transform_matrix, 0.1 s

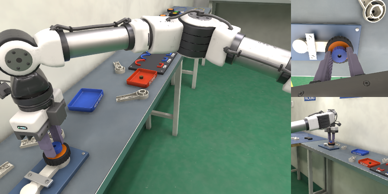R 857 50 67, 0 0 -100, 4 -100 0, 28. Camera 585 346 424, 16 -81 -56, -99 -17 -3
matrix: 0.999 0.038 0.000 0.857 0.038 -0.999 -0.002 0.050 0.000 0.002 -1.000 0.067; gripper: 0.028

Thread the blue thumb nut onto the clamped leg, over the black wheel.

matrix: 0.889 -0.459 -0.001 0.857 -0.459 -0.888 -0.002 0.049 0.000 0.002 -1.000 0.066; gripper: 0.000
